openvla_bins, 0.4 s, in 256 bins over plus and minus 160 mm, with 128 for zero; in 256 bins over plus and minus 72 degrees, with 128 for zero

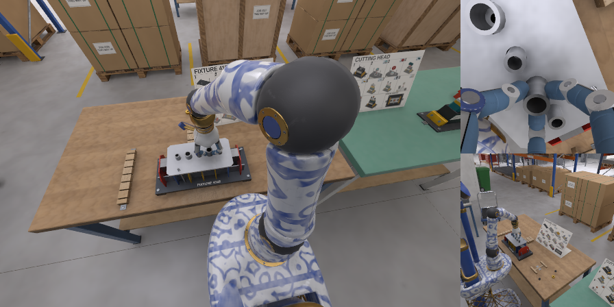R -84 -12 669, -2 49 87, 77 -55 32, 19, tips 0 -18 146, 15 8 146, -16 9 145. Base. Camera 714, 0 -55 -83

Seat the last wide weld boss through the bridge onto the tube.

127 129 134 123 128 128 8 128 128 128 128 128 128 128 128 128 128 128 128
